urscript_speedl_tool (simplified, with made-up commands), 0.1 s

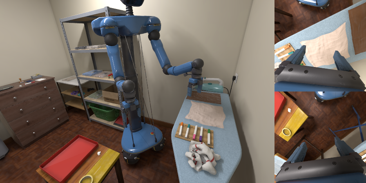R -75 485 675, 0 100 0, 89 0 45, 94. L 408 431 859, 0 100 0, 89 0 45, 94. Base. Camera 1476, -3 41 91, 100 8 0

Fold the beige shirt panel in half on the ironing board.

right: speedl(in_tool([0.000, 0.000, 0.000, 0.00, 0.00, 0.00]), a=5)
right: rq_move(0)
left: speedl(in_tool([0.000, 0.000, 0.000, 0.00, 0.00, 0.00]), a=5)
left: rq_move(0)
set_base([0.118, -0.043, 0.35])
